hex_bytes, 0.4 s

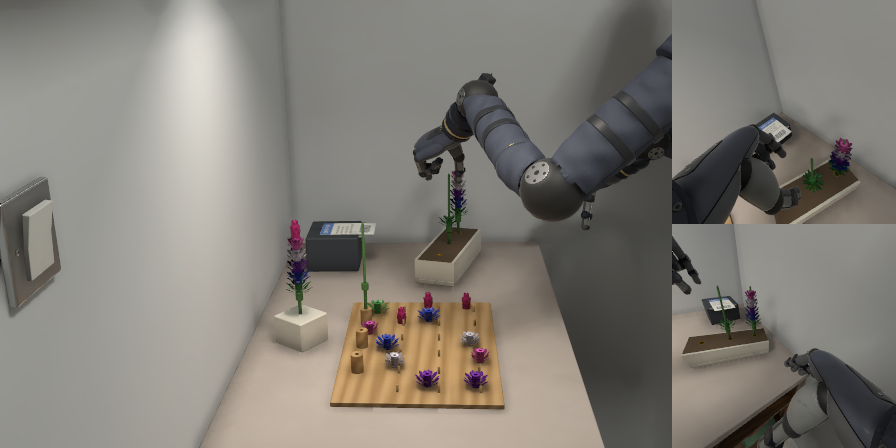R 441 548 1707, -45 86 -23, -49 -3 87, 96, tips 15 -12 123, 21 106 124, 4 106 125, -13 107 122, -28 104 102. L 190 443 1676, 19 91 37, 88 1 -47, 29, tips 15 -16 124, 15 -77 125, 6 -44 74, -10 -40 66, -22 -40 59. Camera 652, -1 30 95, 100 5 0

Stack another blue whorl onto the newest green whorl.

80080080080080080000080080080080080080080080080080080080080080080035589173592880557BAEF800800800800800800800800800800800800800800800
